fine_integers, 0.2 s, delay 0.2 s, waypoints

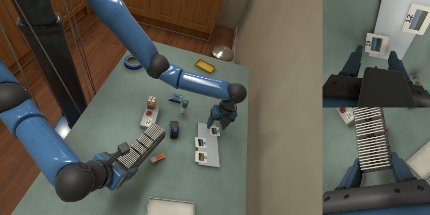R 590 170 169, -30 53 -79, 87 49 0, 62. L 510 617 48, 0 1 -100, -42 -91 0, 58. Base. Camera 822 127 773, -53 31 -79, 38 92 11
59019,17044,16915,-12822,-21891,-4326,6151,50988,61725,4828,-30622,6803,31,5809,0,0,0

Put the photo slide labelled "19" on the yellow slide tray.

59018,17029,16980,-12801,-21928,-4382,5173,51013,61739,4681,-30668,6682,65,5809,9,0,-11
